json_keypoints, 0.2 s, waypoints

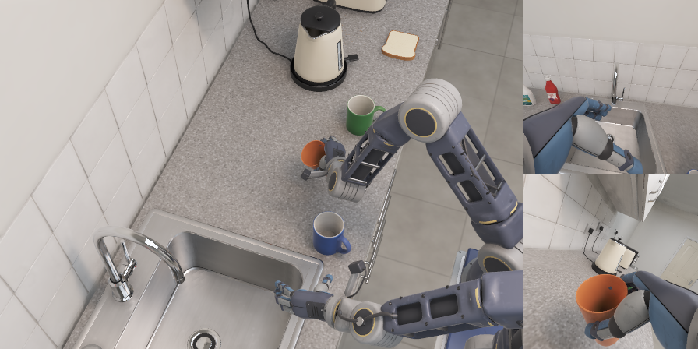R 695 -360 1042, 47 -25 -85, 9 -94 32, 62, tips 13 2 105, 18 77 105, 3 77 105, -11 73 102. L 588 99 1256, 33 -70 -64, -88 -48 7, 81, tips 13 10 103, 18 -89 104, 3 -89 105, -11 -90 102. Camera 414 657 2444, 24 -53 -81, -93 -35 -4
{"right": {"points": [639.0, -330.7, 1143.9, 691.3, -321.4, 1028.7, 698.3, -399.0, 1055.0], "thumb": [12.8, 2.4, 104.5], "index": [17.7, 77.5, 105.3], "middle": [3.1, 76.8, 104.8], "ring": [-10.5, 73.3, 102.2]}, "left": {"points": [548.1, 183.2, 1331.9, 543.6, 75.5, 1259.1, 631.8, 123.3, 1252.3], "thumb": [12.6, 10.3, 103.3], "index": [17.8, -89.0, 104.3], "middle": [3.3, -89.5, 105.3], "ring": [-10.6, -90.1, 102.1]}}

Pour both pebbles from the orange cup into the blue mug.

{"right": {"points": [615.9, -294.3, 1152.7, 654.2, -302.4, 1034.3, 663.6, -363.9, 1060.9], "thumb": [13.6, 21.4, 104.2], "index": [17.6, 68.4, 106.4], "middle": [3.3, 71.3, 104.3], "ring": [-10.4, 70.7, 102.2]}, "left": {"points": [547.9, 183.1, 1331.9, 543.5, 75.4, 1259.1, 631.7, 123.2, 1252.5]}}
